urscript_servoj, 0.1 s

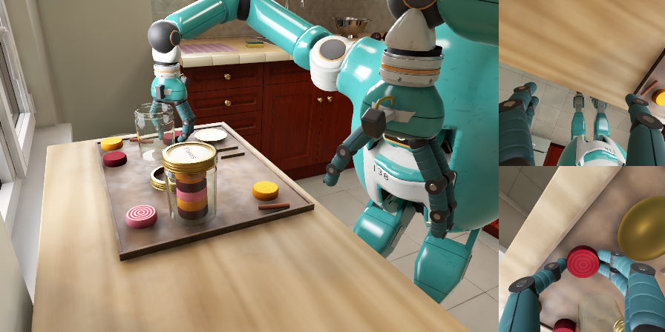R joints 79 121 -62 111 110 -75 -101, 386 -497 25, 0 0 -100, -42 91 0, 43, tips 0 -29 146, 12 30 147, -12 30 147. L joints 127 59 -70 105 -71 98 -13, 462 92 130, 0 0 -100, 0 -100 0, 126, tips 0 75 145, 12 -74 147, -12 -74 147. Torso joints 371. Base. Camera 857 243 363, -64 -63 -45, -71 71 2
servoj([1.3873, 2.1133, -1.0876, 1.9401, 1.9156, -1.3090, -1.7666]) # right
rq_move(169) # right
set_thumb([0.000, -0.029, 0.146]) # right
set_index([0.012, 0.030, 0.147]) # right
set_middle([-0.012, 0.030, 0.147]) # right
servoj([2.2129, 1.0283, -1.2283, 1.8311, -1.2377, 1.7144, -0.2342]) # left
rq_move(0) # left
set_thumb([0.000, 0.075, 0.145]) # left
set_index([0.012, -0.074, 0.147]) # left
set_middle([-0.012, -0.074, 0.147]) # left
set_torso([0.371])
set_base([0.000, 0.000, 0.0000])

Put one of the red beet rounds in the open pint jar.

servoj([1.3870, 2.1132, -1.0883, 1.9401, 1.9152, -1.3081, -1.7666]) # right
rq_move(204) # right
set_thumb([0.000, -0.012, 0.140]) # right
set_index([0.012, 0.017, 0.143]) # right
set_middle([-0.012, 0.017, 0.143]) # right
set_base([0.000, 0.000, 0.0001])
